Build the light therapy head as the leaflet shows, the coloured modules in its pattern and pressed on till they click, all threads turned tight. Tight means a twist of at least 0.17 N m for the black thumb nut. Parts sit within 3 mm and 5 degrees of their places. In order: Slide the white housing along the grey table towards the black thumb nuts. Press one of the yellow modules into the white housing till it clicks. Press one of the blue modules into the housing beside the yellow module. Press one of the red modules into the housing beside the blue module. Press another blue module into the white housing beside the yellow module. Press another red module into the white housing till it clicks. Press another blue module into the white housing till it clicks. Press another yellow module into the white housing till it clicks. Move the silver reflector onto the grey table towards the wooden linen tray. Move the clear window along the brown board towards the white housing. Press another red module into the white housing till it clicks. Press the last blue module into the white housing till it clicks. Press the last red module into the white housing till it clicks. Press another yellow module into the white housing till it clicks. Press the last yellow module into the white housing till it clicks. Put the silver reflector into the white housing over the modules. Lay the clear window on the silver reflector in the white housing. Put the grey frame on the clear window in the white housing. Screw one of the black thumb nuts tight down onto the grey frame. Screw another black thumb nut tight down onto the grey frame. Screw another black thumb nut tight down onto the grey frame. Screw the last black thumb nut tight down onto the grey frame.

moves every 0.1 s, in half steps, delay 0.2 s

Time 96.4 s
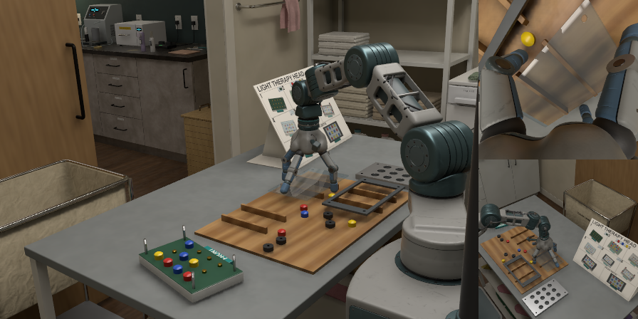C518 R543650638500600500424500565140t500421658i624500638m500580657r376500638e571558577

Rt500501500m500499500
Rt500503500i499500501m500493501r501500501
Rt500506501i496500503m500487502r506500505
Rt500509501i493500506m500484502r507500506
Ri493500506m500485501r507500505
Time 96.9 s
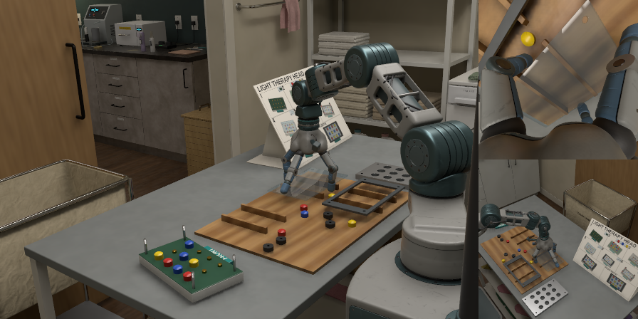C518 R543650638500600500424500565126t500428657i623500639m500574657r377500639e571558577

Rt500510500i493500505m500485500r507500505
Ri493500505r507500505
Ri493500505r507500505
Ri493500505r507500505
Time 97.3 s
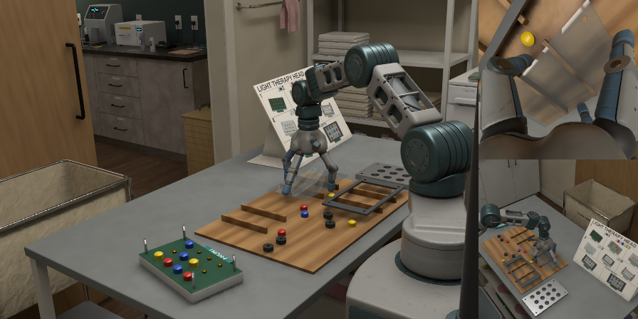C518 R543650638500600500424500565125t500429657i615500646m500573658r385500645e571558577

hold
R498484498
R495458495
R475440479i493500505r507500505
R442438449
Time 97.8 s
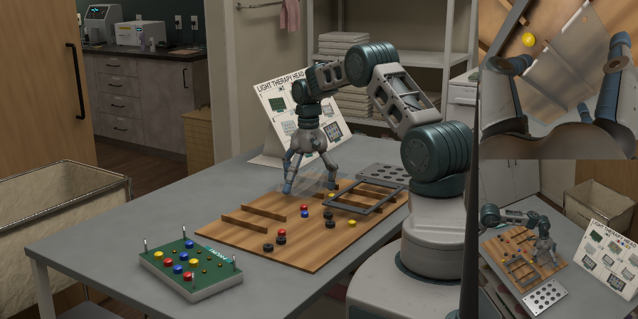C518 R543648638500600500424500565125t500429657i613500647m500573657r387500647e571558577

R413454426e469468454
R403472416i495500503e463476455
R403488414e458482460
R399496414e454486464
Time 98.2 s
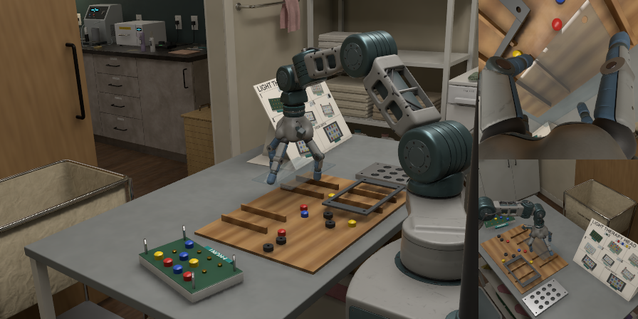C518 R529637626500600500424500565125t500429657i613500648m500573657r387500647e568551570

R397506413i493500505r507500505
R401514416
R410524421
R423532432i496500503r503500502
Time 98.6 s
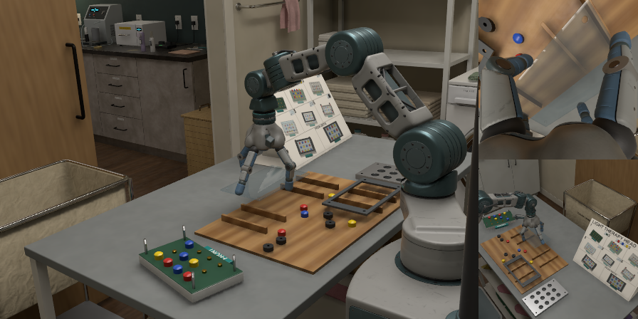C518 R508637608500600500424500565125t500429657i613500647m500573657r388500648e558548561

R443536452
R466536472
R486528485
R495514495
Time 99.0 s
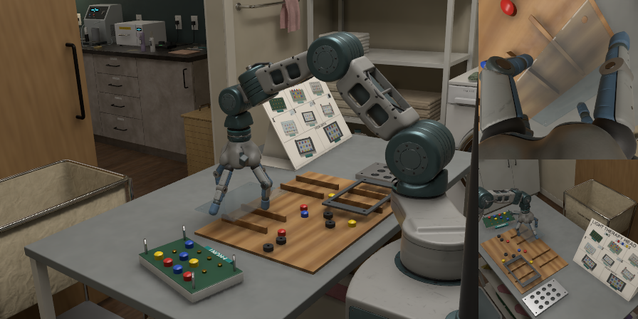C518 R494644596500600500424500565125t500429657i613500648m500573657r388500648e547549557

hold
hold
hold
hold
R502506500
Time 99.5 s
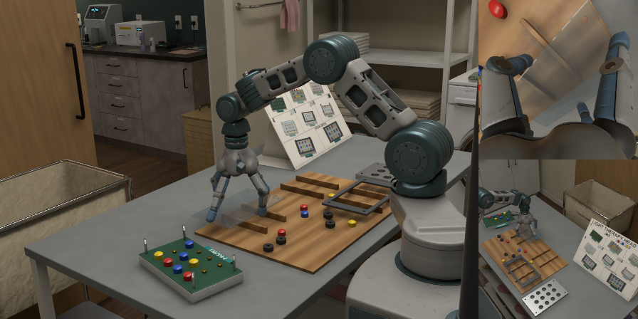C518 R492647595500600500424500565125t500429657i613500648m500573657r388500648e545550557

R502512500
R500512500
R500510500
hold
hold
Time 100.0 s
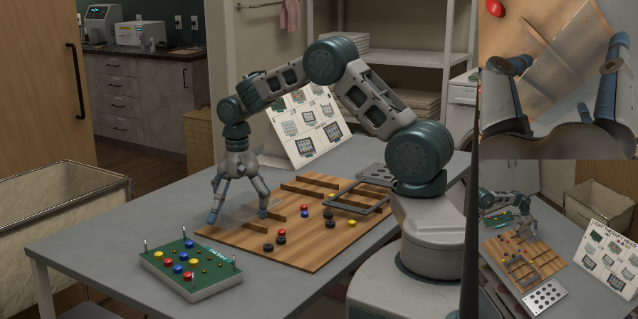C518 R493649595500600500424500565125t500429657i613500648m500573657r388500648e545551557

R500500500500502500500
hold
hold
Rt500505501i498500501m500492501r502500501
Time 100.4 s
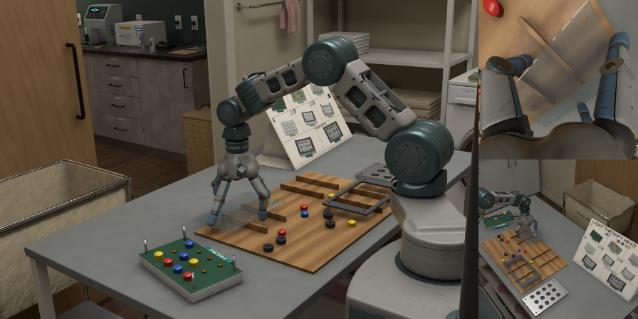C518 R493650595500600500424500565125t500429657i613500648m500573657r387500648e545551557

Rt500501500i499500500m500501500r499500500
Rt500498500m500502500
Rt500496500m500504500
Rt500489500i502500498m500509500r498500498
Rt500491500i506500495m500507500
Rt500495500i505500496m500504500r491500492
Ri508500493r494500495
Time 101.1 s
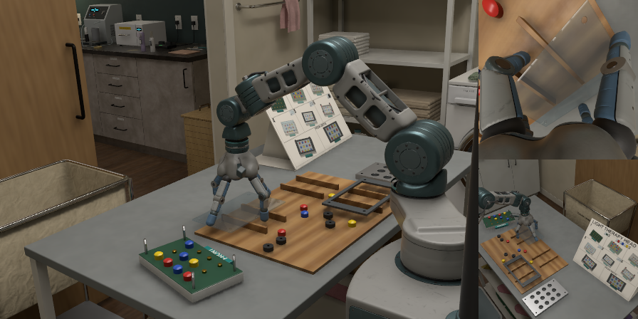C518 R492650595500600500424500565140t500420657i614500647m500580658r386500647e545551557

Rr494500495
R500496500i505500496r496500496
R500484500
R500466500
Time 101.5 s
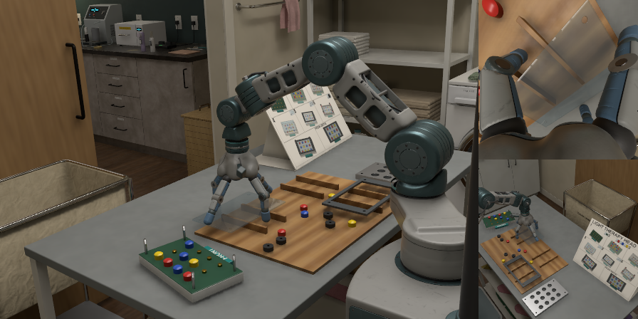C518 R493650595500600500424500565145t500418657i622500640m500582658r379500641e545551558

R500456500
R500460500
R500474500e509498497
R500488500
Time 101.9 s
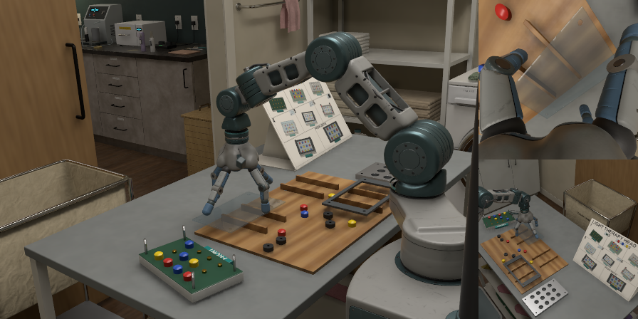C518 R493643595500600500424500565145t500418657i624500638m500582658r376500638e546549556

hold
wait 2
Ri499500501r501500501
Rt500497501i492500507m500503501r508500507
Rt500492501i481500514m500508501r519500514
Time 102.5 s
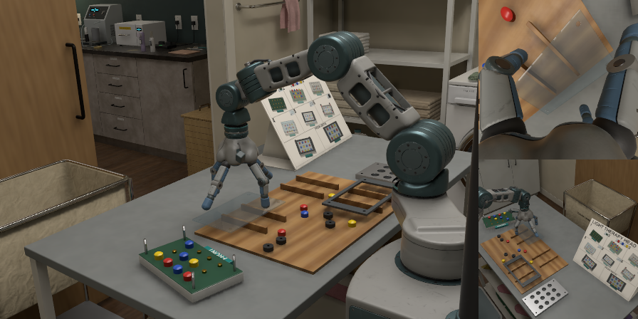C518 R493640595500600500424500565145t500418657i624500638m500582658r376500638e547549556

Rt500491500i474500516m500510500r526500516
Rt500492499i477500512m500508499r523500512
Rt500496499
Ri494500503r506500503
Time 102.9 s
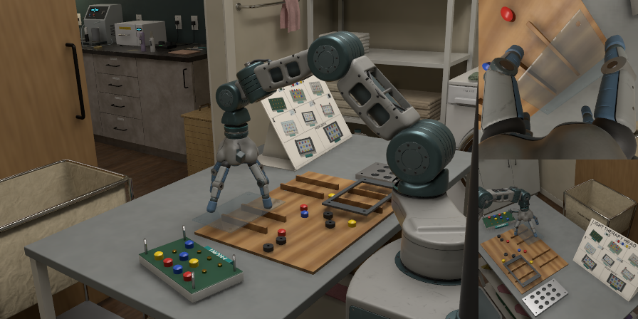C518 R493640595500600500424500565160t500409658i603500653m500591658r397500653e547549556

hold
hold
R513490486500504500500t500512500i487500500m500488500r513500500
R526480470500508500500
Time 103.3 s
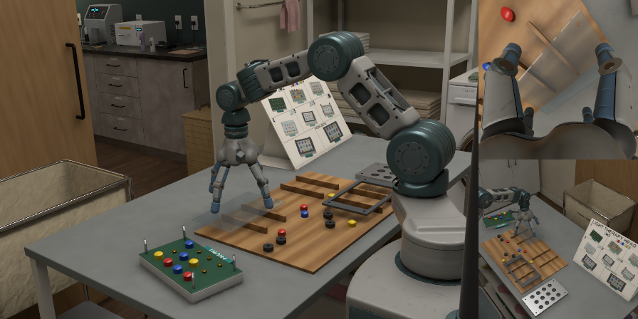C518 R493640595500600500424500565160t500406657i594500657m500593657r406500657e547549556

R546480447500512500500t500511500i489500500m500489500r511500500
R558488433500512500500t500511500i489500500m500489500r510500500
R564496424498512500500t500512500i489500500m500489500r511500500
R564498424498512500500t500511500i489500500m500489500r511500500
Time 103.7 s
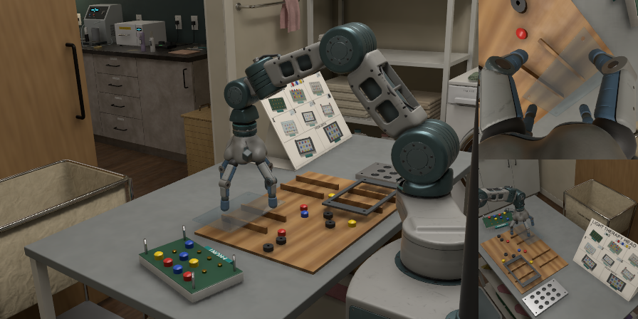C518 R499637587500600500429499570142t500420658i581500658m500580658r419500658e553544552

R558500433498512500500t500511500i489500500m500489500r510500500
R550500444498510498500t500512500i489500500m500489500r511500500
R538500456498506498500t500511500i489500500m500489500r511500500
R526500470t500512500i489500500m500489500r511500500
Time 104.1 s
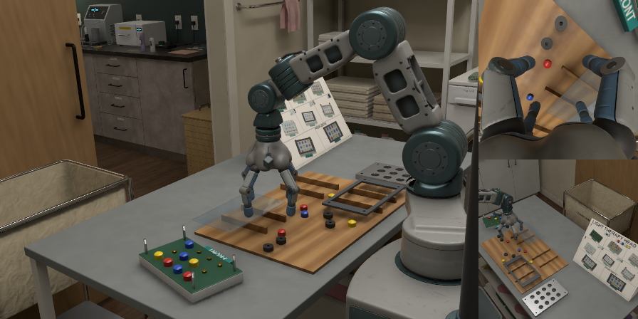C518 R512637572499600501435499576113t500435658i567500658m500567658r432500658e566536543

R513500484t500512500i489500500m500489500r511500500
Rt500512500i489500500m500488500r511500500
Rt500512500i488500500m500488500r512500500
Rt500513500i488500500m500488500r513500500
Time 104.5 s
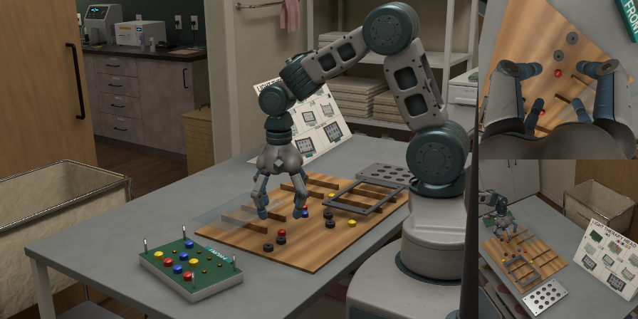C518 R517637566500600500436500577085t500451658i554500658m500554658r445500658e571534539

Rt500513499i487500499m500487499r513500499
Rt500513499i487500499m500487499r513500499
Rt500505500i487500500m500487500r513500500
Rt500504500i488500500m500489500r512500500
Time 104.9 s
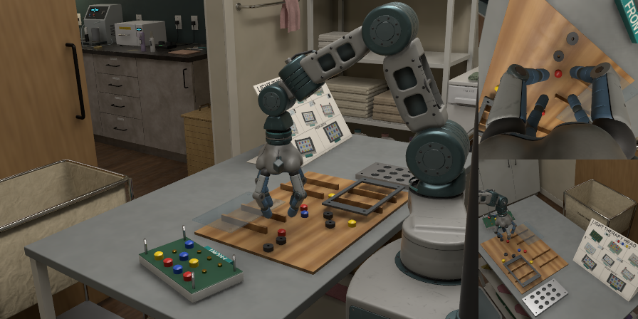C518 R517637567500600500436500577054t500467657i540500658m500539658r460500658e571534539

Ri498500499m500498499r503500499
Rt500509497i492500496m500491496r508500496
Rt500502500i495500499m500495499r505500499
Rt500505498i487500496m500488496r513500496
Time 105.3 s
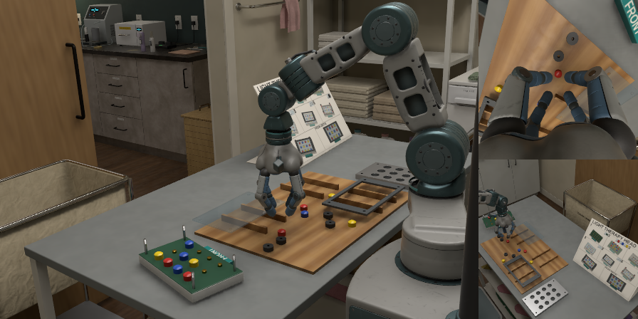C518 R517637567500600500436500577037t500473657i529500657m500529657r471500657e571534539

Rt500508496i482500493m500483493r518500493
Rt500500501i501500501m500501501r499500501
R500504500t500494503i509500504m500509504r491500504
R500528500
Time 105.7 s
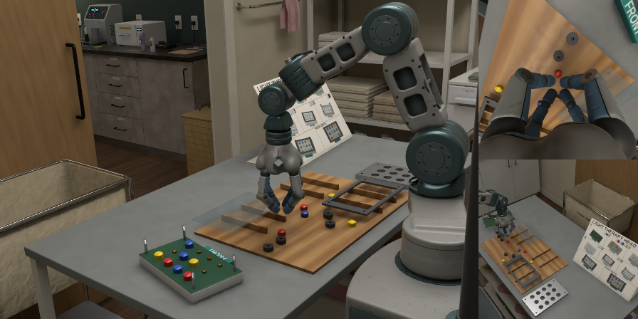C518 R517637567500600500436500577014t500481654i514500652m500514652r486500652e571534539

R500554500t500497501i506500503m500506503r494500503
R500560500
R500552500e482520511
R502536500
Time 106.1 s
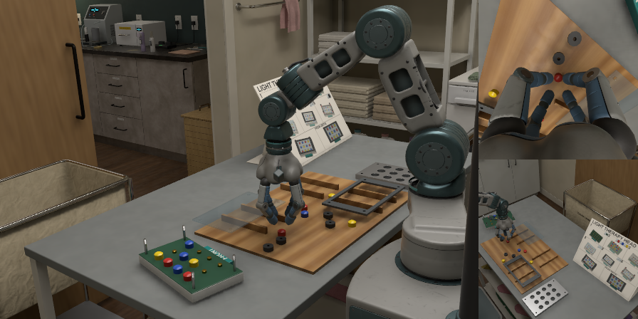C518 R517645567500600500436501577032t500474657i525500657m500525657r475500657e568535540

R502524500t500504500i495500500m500495500r505500500
hold
Rt500504500i495500500m500495500r506500500
Rt500505500i495500500m500495500r505500500
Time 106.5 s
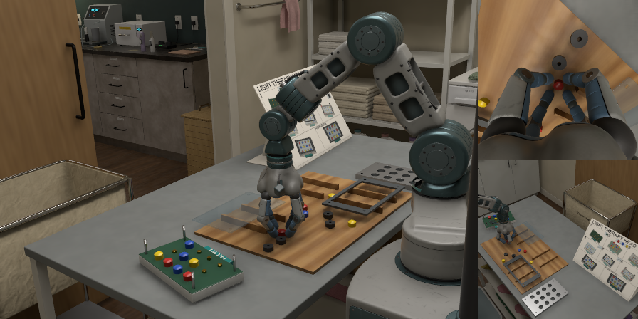C518 R517652567500600500436500577028t500476657i524500658m500524658r476500658e565538542

Ri495500500m500495500r505500500
Rt500505500i495500500m500495500r506500500
Rt500505500i499500500m500497500r501500500
Rt500503498i494500497m500494497r506500497
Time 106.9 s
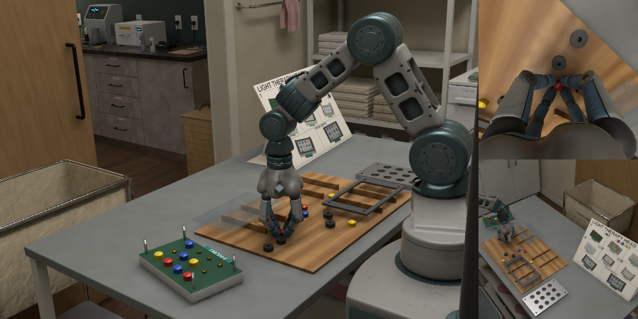C518 R517652567500600500436500577018t500481657i518500658m500518658r482500658e565538542

R500502500t500508495i485500492m500485492r515500492
Rt500513492i478500487m500478487r522500487
R500496500500498500500i477500487m500478487r523500487
R498474500500488500500i478500487r522500487
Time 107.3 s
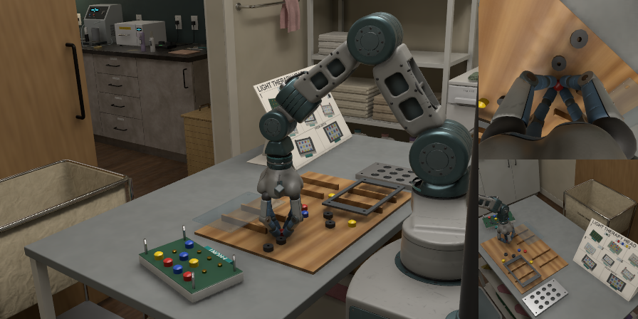C518 R517652567500600500436500577015t500483657i517500657m500517657r483500658e565538542

R492448497500478500500
R464432486500474500500
R429432474500472500500
R403448463500470500500
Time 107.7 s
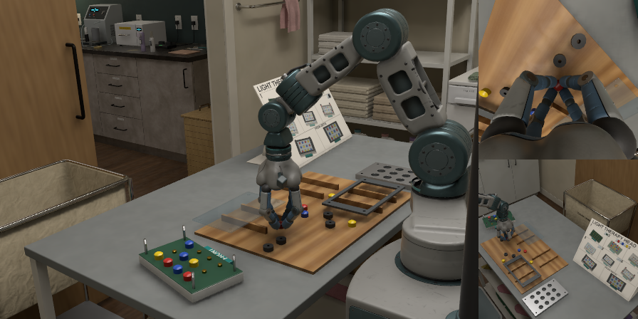C518 R516644566500600500429500570014t500484656i517500657m500516657r484500657e567537541

R392466457500470500500
R386482454500472500500
R384492456500472500500
R384496456500472500500
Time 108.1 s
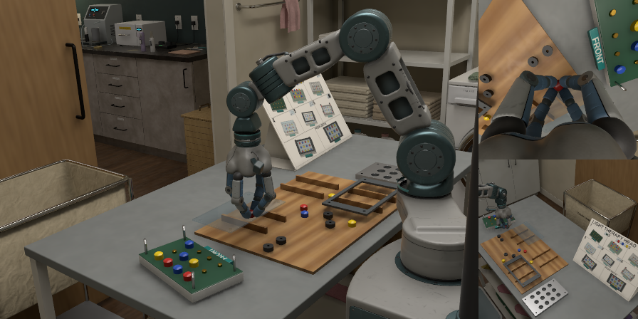C518 R496634558500600500415500553014t500484656i517500657m500516657r484500657e559536538

R386500456500472500500
R386502454500472500500e411538485
R390506457502472502500e412544483
R413524465502470502500
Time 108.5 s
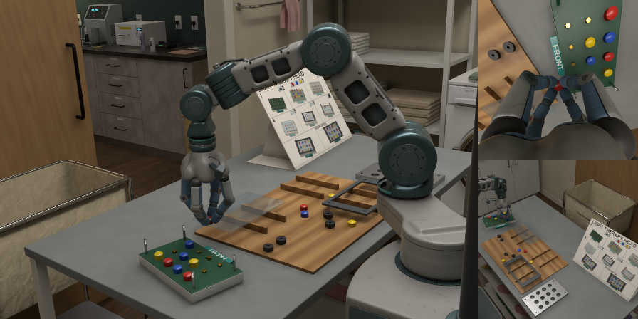C518 R471634549501600500406501535014t500484656i517500657m500516657r484500657e539542537

R439542475500472502500
R469546489500484502500
R490540498
R502524502
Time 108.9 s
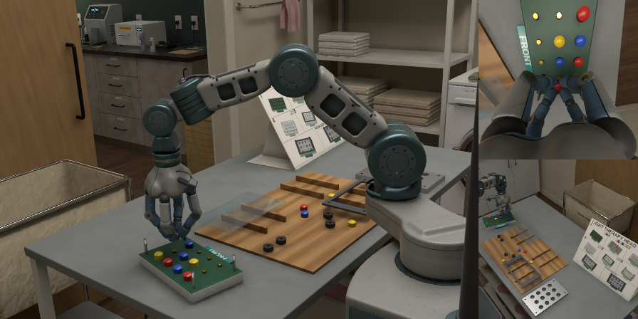C518 R455640542501600500401501516014t500484656i517500657m500516657r484500657e523551534

hold
hold
hold
hold
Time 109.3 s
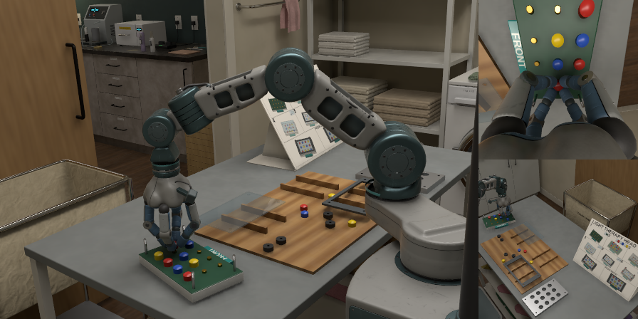C518 R454644542500600500401500515014t500484656i517500657m500516657r484500657e521553534

R500504500
R502510500
R502512502
R500512502
R500514500
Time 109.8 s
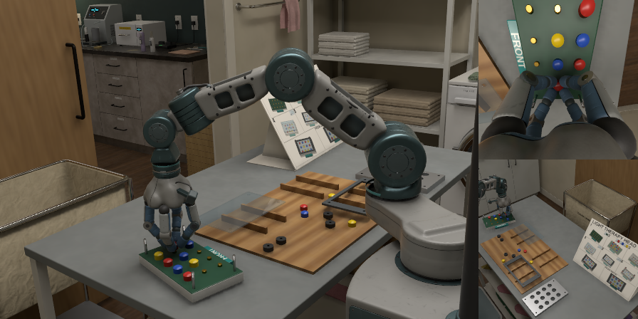C518 R454645542500600500401500515014t500484656i517500657m500516657r484500657e521553534

R500518500
R500524500
R500528500
hold
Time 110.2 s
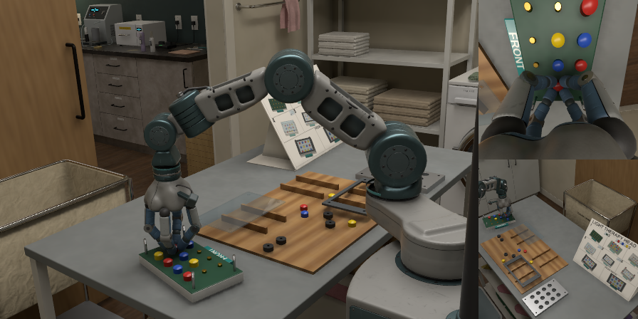C518 R454647543500600500401500515014t500484656i516500657m500516657r484500657e520553534

R500520500
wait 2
R500510500t500507497i489500495m500489495r511500495
R500500500t500499500i500500501m500499500r501500500
R500494500t500498500i502500500m500502500r498500500
